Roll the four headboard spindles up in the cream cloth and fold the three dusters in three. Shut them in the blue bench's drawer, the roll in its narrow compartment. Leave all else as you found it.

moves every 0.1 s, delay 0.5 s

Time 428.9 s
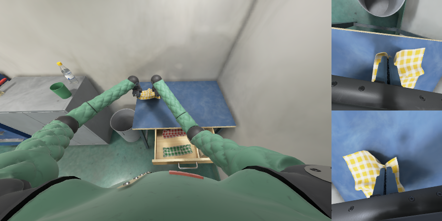C555 R481693432499598520504520402002e546658315 L436693430500598520506480598002e366628315

R521482476502500500500 L519482477503498500500
R524483476503500500500 L521482476503499500500
R524483477503500500500 L523483477502499500500
R525484477502500500500 L524484477502498500500
R525485477502500500500e516506485 L525485476503498500500
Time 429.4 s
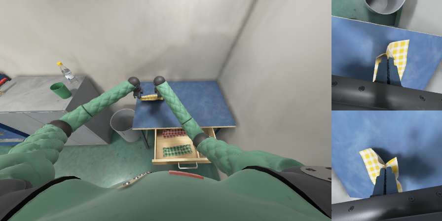C554 R488684421499596527504527404002e555665306 L442684420499597526502474596002e360628310

R526486477503500500500 L525486476503499500500
R526486476503500500500 L525486476503499499500
R526486477503500500500 L524486477502498500500
R524488479502500500500 L524488478502498500500
R524489480502500500500 L523489478503499500500
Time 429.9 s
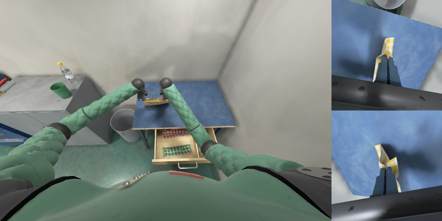C554 R499675409499595531504531405002e566670297 L453675408499595531499469595002e359630307

R523490480502500500500 L522490478
R524490480502500499500 L523490478502499500500
R525490479502499499500e519502484 L524490478502499500500
R526490480503499500500 L524490479503499500500
R525491481 L524490480503499500500
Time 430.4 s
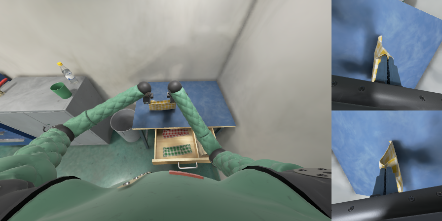C554 R512668398498593536504536407002e577673287 L466669396499593536496464593002e362634307

R524491482502500499500 L523491479
R523492481503499499500 L522492480502499501500
R522493481 L520493479503499500500
R519494481502499500500 L518494479503500500500
R516495481503500500500e514500483 L515495479502500500500
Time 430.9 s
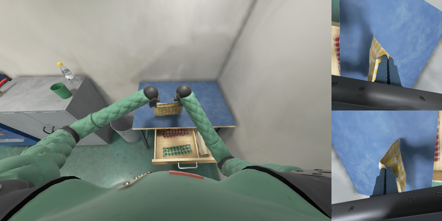C554 R524664387498592540505540409002e588675277 L477664385499592540494460592002e367638307

R514497481503500499500e512500482 L513497480502499500500
R512498481e512499484 L511498479
R511499481501499499500e511498485 L510499479501499500500
R509501481 L508500480
R509501481 L508501480501499500500
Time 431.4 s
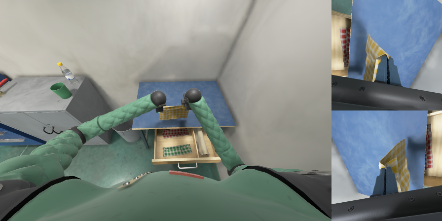C554 R535660378498590544507544410002e599674267 L488661374499590544494456590002e373642308

R508501481500499500500 L508502479
R507502482501499500500 L507502479501499500500
R506503482501499499500 L505502480
R506504482 L504504481500499500500
R504504482 L503505481500499500500
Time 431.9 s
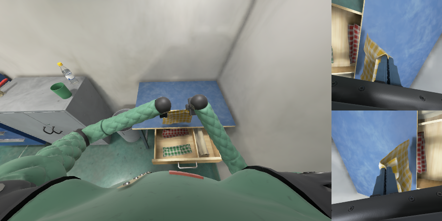C554 R541660368498589546508546411002e606674256 L494660364499589546492454589002e378646307

R502505484 L502506482
R501503489501499499500e501500491 L500503488501499500500
Re499500497 Le498498501
R499499499500500500500
L498499500
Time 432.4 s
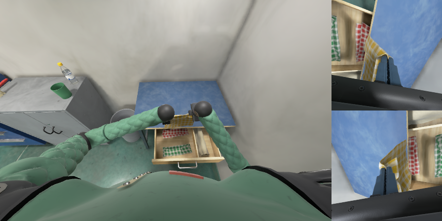C554 R544662359498589546510546412002e612672246 L497663354499589546491454588002e380650304

hold
L498499499500500500500
hold
hold
hold
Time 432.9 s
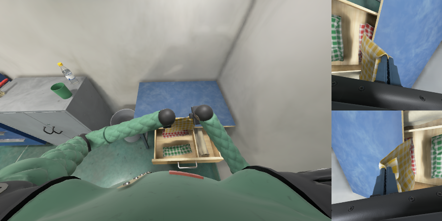C554 R545664356498588547511547412002e614672241 L498664350498588547490453588002e381651303

hold
hold
hold
hold
hold
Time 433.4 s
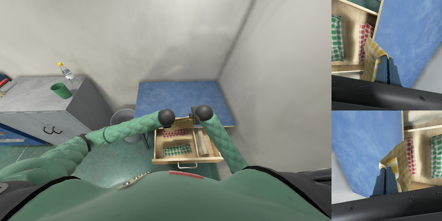C554 R545664356498588547510547412002e614672241 L498664350499588547490453588002e380651302

L499498499
hold
hold
hold
hold
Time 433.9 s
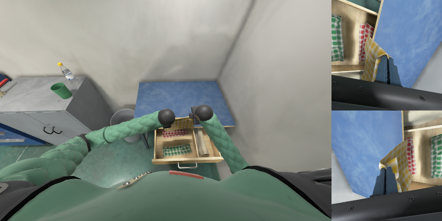C554 R545664356498588547510547412002e614672241 L498664350499588547490453588002e380651302

hold
hold
hold
hold
hold
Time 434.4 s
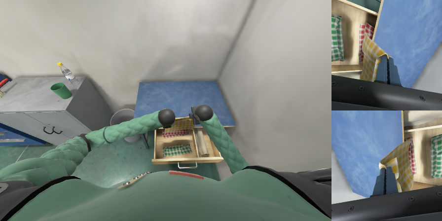C554 R545664356498588547510547412002e614672241 L498664350499588547490453588002e380651302

hold
hold
hold
hold
hold
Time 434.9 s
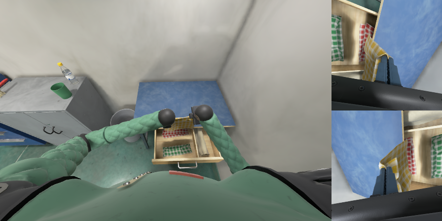C554 R545664356498588547510547412002e614672241 L498664350499588547490453588002e380651302

hold
hold
hold
hold
hold
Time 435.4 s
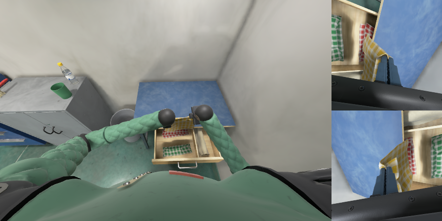C554 R545664356498588547510547412002e614672241 L498664350499588547490453588002e380651302

hold
hold
R500500500 L498500500
R499508500 L496508500499500500500
R497517500499500499500 L494516499
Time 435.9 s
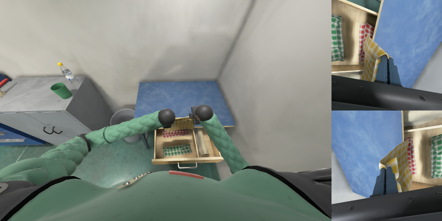C554 R545664356498588547510547412002e614672241 L498664350499588547490453588002e380651302

R497521501498500499500 L493520499498499500500
R497521501 L493520499498499500500
R498521501498499500500 L494520500498499500500
R499520501 L494519500
R499519501499500499500e495502499 L495518500498500500500
R499518501498500499500e494503499 L495518499498500500500
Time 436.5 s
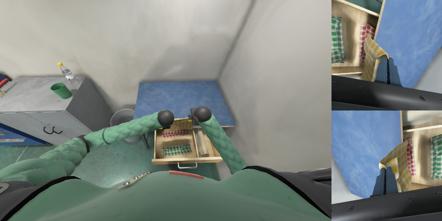C554 R544668356498589546511546412002e614672239 L497668350499589546490454588002e379652301

R500516500498500499500 L496517499498499500500
R500516501498500499500 L497516500498499500500
R501516501 L497515500498499500500
R501515501498500499500 L497515500498500500500
R501514500498500499500 L498514500498500501500
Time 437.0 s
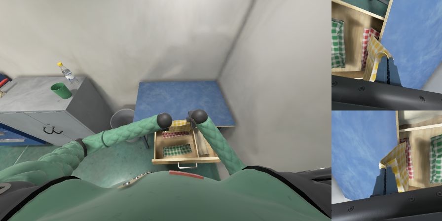C554 R543680357498590542512542410002e613672237 L495679351499591542489458590002e376653296

R501513501498500499500 L498514500497500501500
R501513501498500499500 L498513500
R501512501498500499500 L498513500498500500500
R501511500498500499500 L498511500497499500500
R501510499498500499500e494503503 L498510499
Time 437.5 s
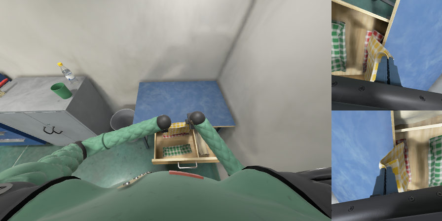C554 R542689358498592539512539409002e612673236 L494688351500592539488461591002e375654293

R501509498498501500500e494503502 L498509498498500501500
R501507497498501500500e497502501 L498508496498500501500
R501506495 L498507494
R501507492499500499500 L498507492498500500500
R501506491498500499500 L498506491
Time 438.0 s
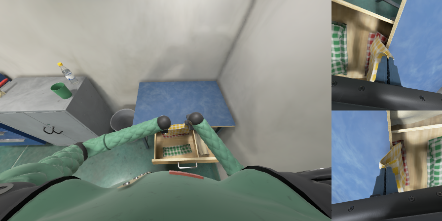C554 R543696358498594535513535407002e612673237 L494695352500594535487465593002e376656292

R501506491498500499500 L498506491498499501500
R501506490498500499500 L498506490498499501500
R502506490 L498506489498500501500
R502505489498500499500 L498505488498500501500
R501505488 L499505488498500500500
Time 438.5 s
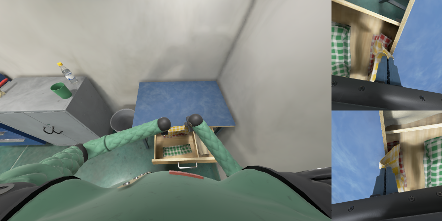C554 R543700356498595532512532406002e611673235 L494700349500595532488468594002e376656290

R502504487498501499500 L499505487498500500500
R502504486 L498505486498500501500
R502504486498500499500 L498505485498500501500
R502504486e499499493 L499504485
R501502491 L499502491499499501500
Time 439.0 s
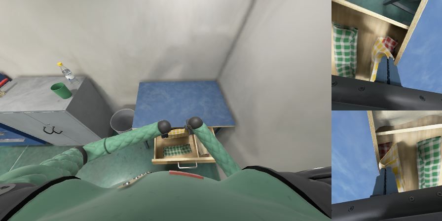C554 R543704351498596529513529405002e612672231 L495703344500596529488471595002e376658287

R501500496 L498500496
hold
hold
hold
hold
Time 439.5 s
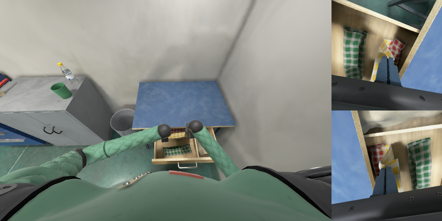C554 R543706344499596526513526404002e613672226 L495706337500596527488474596002e376659284

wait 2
R501499496 L498499496
R501499493 L498499493
R502498491 L498499492
R502498492 L499499491
R502499492 L499499491
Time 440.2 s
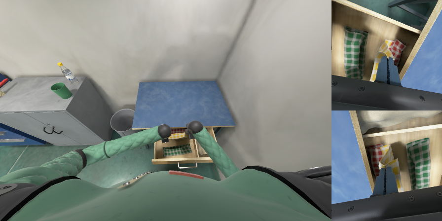C554 R543706344499596526513526404002e613672225 L495706337499597526487474596002e376660284

R502500491 L498499491
R501499491 L498499492
R501499492 L498500492
hold
L498499498
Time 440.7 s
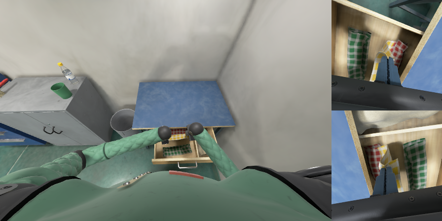C554 R543706340499596526513526404002e614671223 L495706334499597526487474596002e376660282

hold
hold
hold
R501498499
hold
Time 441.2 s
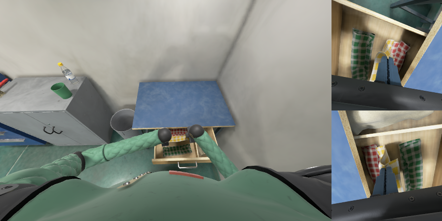C554 R543706337499596526513526404002e615670220 L495706331499597526487474596002e375661281

hold
hold
hold
hold
hold
hold
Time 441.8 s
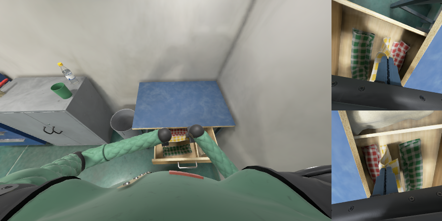C554 R543706337499596526513526404002e615670220 L495706331499597526487474596002e375661281

R501503497 L499503496
R502507495 L499508493
R502509494500499499500 L498510492500499500500e498500498
R501509494 L498509492
R501508495 L498509493
R501508495 L498509493
R501508495 L498508493
R501508495e498500496 L498508492
R501507495e498500495 L498508492
